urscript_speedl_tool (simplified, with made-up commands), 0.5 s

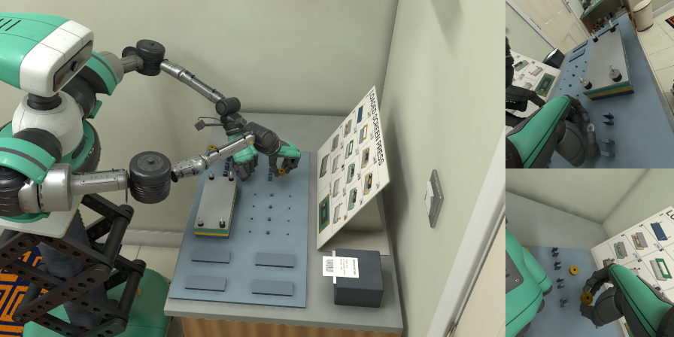R 66 1025 1168, -1 100 -1, 77 2 64, 18, tips 15 29 124, 24 63 125, 6 62 125, -10 42 56, -22 41 51. L -62 1076 1203, 1 100 0, -41 1 91, 7, tips 17 -31 106, 18 -63 108, 6 -43 74, -10 -40 66, -21 -39 59. Base. Camera 1080, -1 66 75, 100 2 0

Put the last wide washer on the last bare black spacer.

right: speedl(in_tool([0.000, 0.001, 0.000, -0.01, -0.01, 0.00]), a=5)
right: rq_move(246)
right: set_thumb([0.000, 0.000, 0.000])
right: set_index([0.000, 0.000, 0.000])
right: set_middle([0.000, 0.000, 0.000])
right: set_ring([0.000, 0.000, 0.000])
right: set_little([0.000, 0.000, 0.000])
left: speedl(in_tool([0.000, 0.000, 0.000, 0.00, 0.00, 0.00]), a=5)
left: rq_move(246)
left: set_thumb([0.000, -0.001, 0.000])
left: set_index([0.001, 0.002, 0.000])
left: set_middle([0.000, 0.000, 0.000])
left: set_ring([0.000, 0.000, 0.000])
left: set_little([0.000, 0.000, 0.000])
set_base([0.000, 0.000, 0.000])
